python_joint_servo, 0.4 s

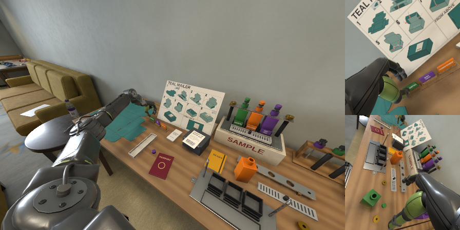R joints 49 78 -18 96 112 -96 -41, 393 -399 241, 0 0 -100, 47 88 0, 96, tips 15 -12 123, 23 106 124, 6 106 125, -10 40 66, -21 39 60. L joints 59 62 -43 53 86 -58 -29, 582 555 77, 8 -2 -100, -99 15 -9, 25, tips 15 -27 124, 23 -66 125, 6 -67 125, -10 -41 66, -22 -39 60. Torso joints 356. Base. Head 34 35. Camera 96 50 542, 68 46 -57, 56 -83 0
right.servo_j([0.857, 1.357, -0.306, 1.673, 1.961, -1.678, -0.716])
right.gripper.move(0.096)
right.move_thumb(0.015, -0.012, 0.123)
right.move_index(0.023, 0.106, 0.124)
right.move_middle(0.006, 0.106, 0.125)
right.move_ring(-0.010, 0.040, 0.066)
right.move_little(-0.021, 0.039, 0.060)
left.servo_j([1.025, 1.076, -0.751, 0.927, 1.508, -1.012, -0.503])
left.gripper.move(0.025)
left.move_thumb(0.015, -0.027, 0.124)
left.move_index(0.023, -0.066, 0.125)
left.move_middle(0.006, -0.067, 0.125)
left.move_ring(-0.010, -0.041, 0.066)
left.move_little(-0.022, -0.039, 0.060)
torso.move(0.356)
base.move(0.000, 0.000, 0.000)
head.move(0.589, 0.603)

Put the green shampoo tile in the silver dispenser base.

right.move_middle(0.005, 0.106, 0.125)
left.servo_j([1.011, 1.069, -0.745, 0.909, 1.515, -0.994, -0.526])
left.move_index(0.023, -0.067, 0.125)
left.move_ring(-0.010, -0.040, 0.066)
left.move_little(-0.021, -0.039, 0.060)
